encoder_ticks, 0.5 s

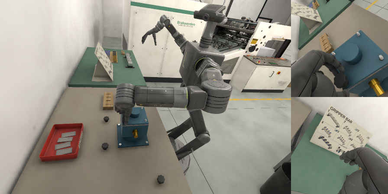R joints 123 91 -86 125 -89 91 -146, 332 -384 366, 0 0 -100, 100 0 0, 96, tips 15 -12 123, 21 106 124, 4 106 125, -13 107 122, -28 104 102. L joints 106 74 -114 77 133 -77 -84, 419 440 181, -1 1 -100, -19 98 1, 36, tips 14 -21 124, 24 -72 125, 6 -72 125, -10 -40 62, -22 -40 55. Torso joints 390. Base. Camera 373 945 641, -5 -84 -54, -99 -2 13
3453,3086,1074,3470,1031,3080,384,96,15,-12,123,21,106,124,4,106,125,-13,107,122,-28,104,102,3255,2893,751,2929,3558,1174,1096,36,14,-21,124,24,-72,125,6,-72,125,-10,-40,62,-22,-40,55,390,0,0,2048

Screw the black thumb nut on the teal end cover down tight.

3453,3086,1074,3470,1030,3080,384,96,15,-12,123,21,106,124,4,106,125,-13,107,122,-28,104,102,3290,3063,776,3223,3168,1464,1878,37,15,-21,124,24,-72,125,7,-72,125,-10,-40,66,-22,-39,59,390,0,0,2048
